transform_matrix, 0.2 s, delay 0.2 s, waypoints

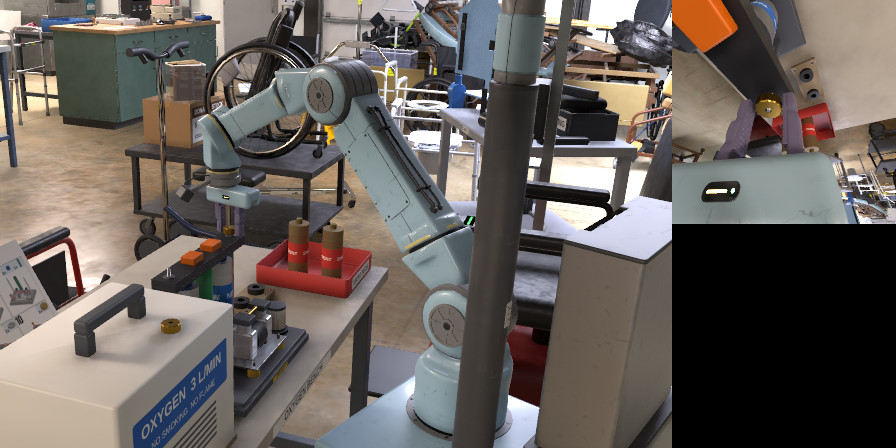R 640 -26 242, -1 0 -100, 99 14 -1, 34. Base. Camera -419 925 735, 59 -74 -32, -77 -64 4
matrix: -0.142 0.990 -0.007 0.640 0.990 0.142 -0.001 -0.026 0.000 -0.007 -1.000 0.242; gripper: 0.034
base: 0.000 0.000 0.000

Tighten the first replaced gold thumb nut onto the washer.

matrix: -0.607 0.795 -0.009 0.638 0.795 0.607 0.000 -0.019 0.006 -0.007 -1.000 0.242; gripper: 0.035
